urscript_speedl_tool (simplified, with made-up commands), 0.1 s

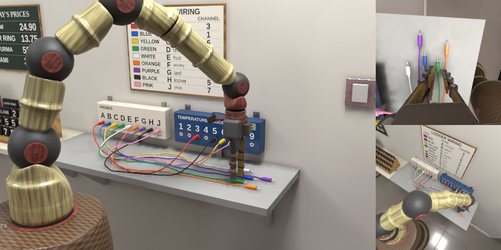R 138 509 1221, 0 100 0, -42 0 -91, 22. Base. Camera 549, -1 28 96, 100 3 0

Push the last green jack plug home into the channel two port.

speedl(in_tool([0.004, 0.005, 0.047, 0.00, 0.00, 0.00]), a=5)
rq_move(212)
set_base([0.000, 0.000, 0.00])
